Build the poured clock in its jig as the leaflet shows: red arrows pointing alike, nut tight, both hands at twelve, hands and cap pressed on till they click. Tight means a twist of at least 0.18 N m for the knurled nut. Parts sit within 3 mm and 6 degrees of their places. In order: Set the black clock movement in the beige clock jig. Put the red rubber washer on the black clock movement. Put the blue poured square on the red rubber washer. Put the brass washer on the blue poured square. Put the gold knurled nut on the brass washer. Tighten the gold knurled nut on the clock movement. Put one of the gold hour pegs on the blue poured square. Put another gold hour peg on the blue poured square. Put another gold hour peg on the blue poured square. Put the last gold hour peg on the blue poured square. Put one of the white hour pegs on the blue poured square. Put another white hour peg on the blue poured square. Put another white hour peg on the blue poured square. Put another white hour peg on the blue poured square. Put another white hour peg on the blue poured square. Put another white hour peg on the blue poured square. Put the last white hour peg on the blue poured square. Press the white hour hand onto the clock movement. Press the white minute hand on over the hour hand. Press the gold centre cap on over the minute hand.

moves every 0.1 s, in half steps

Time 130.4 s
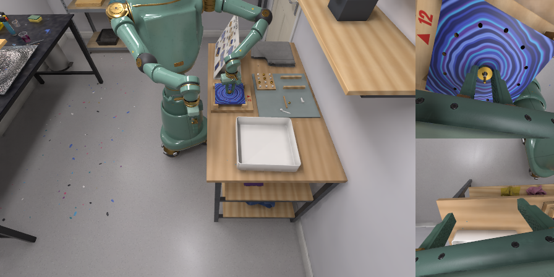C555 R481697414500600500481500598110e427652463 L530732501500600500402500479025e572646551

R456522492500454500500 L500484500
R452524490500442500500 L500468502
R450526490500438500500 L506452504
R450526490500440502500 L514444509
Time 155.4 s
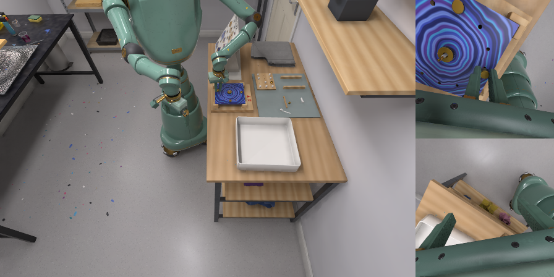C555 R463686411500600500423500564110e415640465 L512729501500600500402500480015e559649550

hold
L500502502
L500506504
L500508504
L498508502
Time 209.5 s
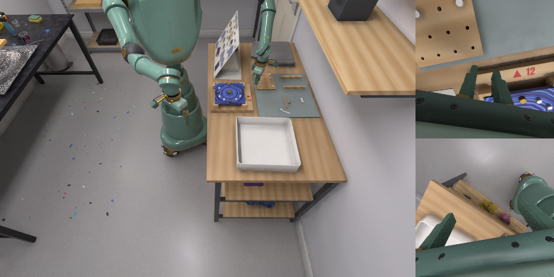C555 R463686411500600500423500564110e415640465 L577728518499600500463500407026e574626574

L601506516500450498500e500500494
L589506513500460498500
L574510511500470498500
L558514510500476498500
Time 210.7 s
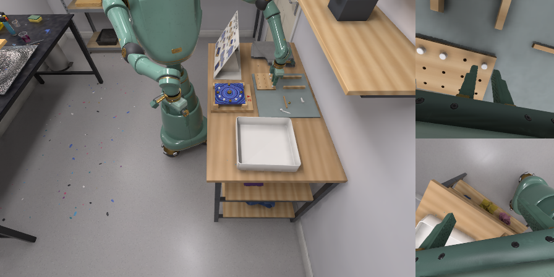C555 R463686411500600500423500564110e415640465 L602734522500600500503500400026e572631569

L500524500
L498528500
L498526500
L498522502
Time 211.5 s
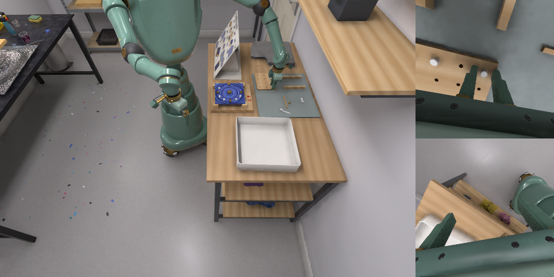C555 R463686411500600500423500564110e415640465 L602742522500600500503500400026e570637565

L500500500500500500480
hold
hold
hold
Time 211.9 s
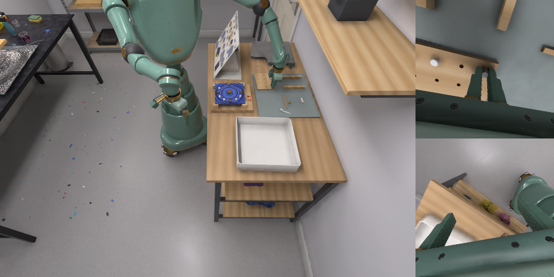C555 R463686411500600500423500564110e415640465 L602742522500600500503500400011e570637565

L500492500500502500500
L498478500
L488466500500508500500
L468458501500518500500
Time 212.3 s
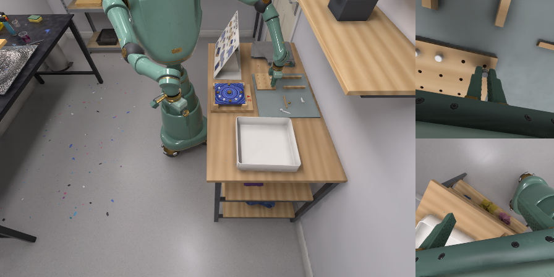C555 R463686411500600500423500564110e415640465 L600737522501600500498500400011e571634568

L444456502500532500500e517454533
L420460501500544502500e513458534
L402464500500556502500e511468528
L394470500500566502500
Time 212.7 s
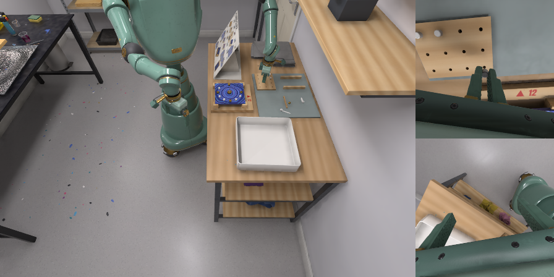C555 R463686411500600500423500564110e415640465 L583729522501600500464500407011e574625575

L394474498500570502500
L394478496500572502500
L394484496500572502500
L398488494502570502500
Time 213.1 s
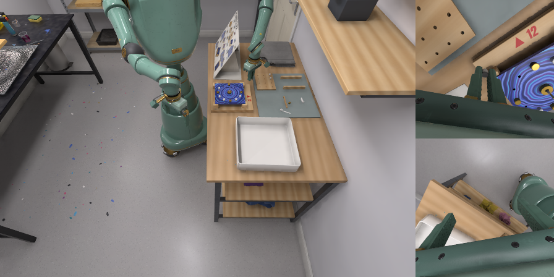C555 R463686411500600500423500564110e415640465 L563725521501600499426500433011e575624577

L398490492502570502500
L396492492500570502500
L398494492500566502500
L406498489500558502500e488514444
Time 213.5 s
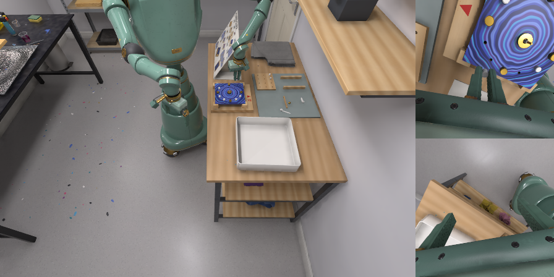C555 R463686411500600500423500564110e415640465 L539723519500600500401500483011e574626569

L416502489500548502500e486514442
L424504489500538500500
L438510492500530500500
L452516494500522502500
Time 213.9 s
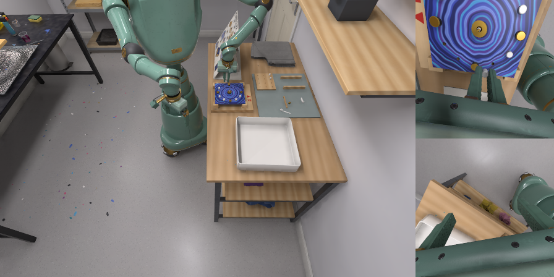C555 R463686411500600500423500564110e415640465 L524725517500600501400500510011e570630558

L468520497500516502500
L486520499
L496516500
L500508502498500500500
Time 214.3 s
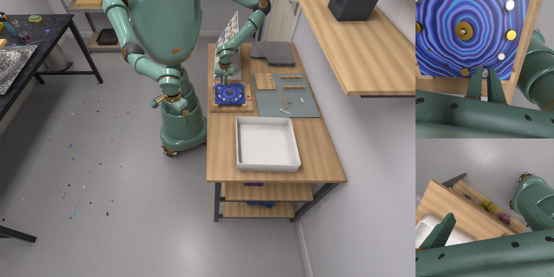C555 R463686411500600500423500564110e415640465 L521729517500600501401500515011e568633554

hold
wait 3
L500500500
L500502500
L500506500
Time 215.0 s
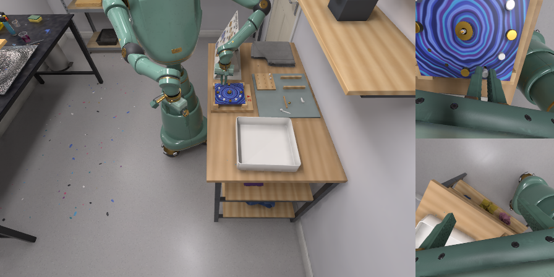C555 R463686411500600500423500564110e415640465 L521729517500600500401500515011e568634554

L500508500
L500510500
L500510500
L500510500
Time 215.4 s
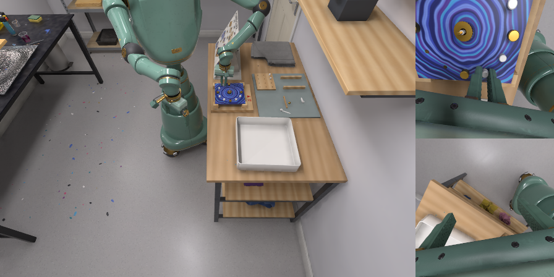C555 R463686411500600500423500564110e415640465 L521731517500600500401500515011e568635554

L498510500
L500510500
L500506500
hold
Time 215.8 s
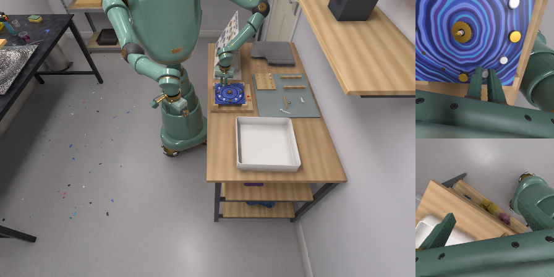C555 R463686411500600500423500564110e415640465 L521733517500600500401500515011e567636554

hold
hold
L500500500500500500515
hold
hold
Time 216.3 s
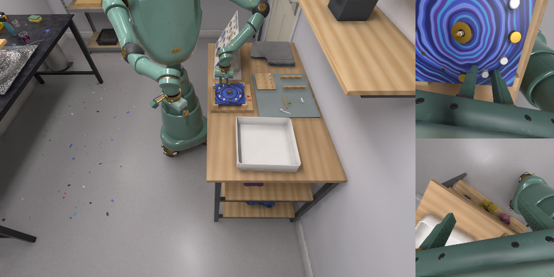C555 R463686411500600500423500564110e415640465 L521734516500600500401500515026e567636553

hold
L502490502500498500500
L506474502500496500500
L524464499500488500500
L552464498500476500500
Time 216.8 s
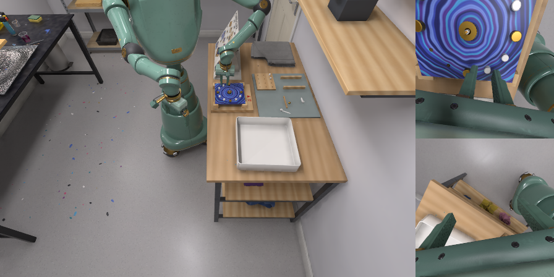C555 R463686411500600500423500564110e415640465 L524729516500600500401500511026e569633556

L582472503500462500500
L606482508500448500500
L619490516502440498500
L619496522502434498500
